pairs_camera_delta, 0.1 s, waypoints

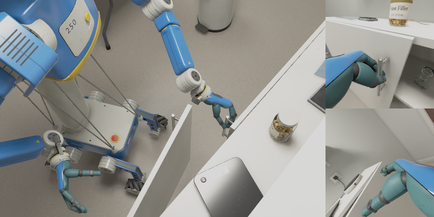R -227 257 1068, 95 28 -15, -32 86 -40, 96, tips 15 -12 123, 21 106 124, 4 106 125. L 234 63 1280, 19 92 33, -97 22 -6, 0, tips 16 -43 123, 20 -55 123, 4 -62 125. Base. Camera 1927, -6 -46 -88

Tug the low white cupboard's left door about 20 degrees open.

R: position x=+0 y=-1 z=+0 rotation rx=-0.1 ry=+0.0 rz=+0.0 | L: position x=-5 y=-7 z=+3 rotation rx=-0.1 ry=-0.2 rz=-0.5 grip=-1 thumb thumb_x=+2 thumb_y=-25 thumb_z=-12 index index_x=+0 index_y=+11 index_z=-4 middle middle_x=+1 middle_y=+11 middle_z=-4 | base forward=+0 left=+0 turn_left=+0.0
